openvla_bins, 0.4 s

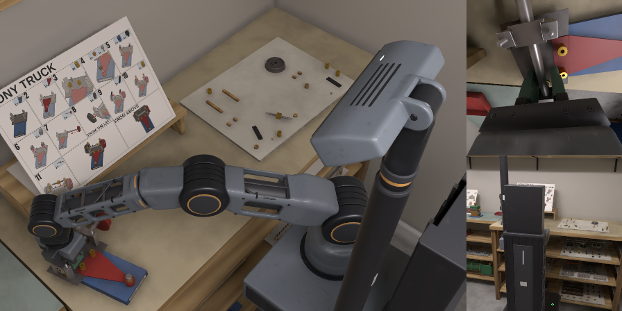R -383 239 1287, 2 61 80, 90 33 -28, 24. Base. Camera 1186, 0 -65 -76

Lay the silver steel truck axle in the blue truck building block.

134 118 136 121 127 130 65 128 128 128
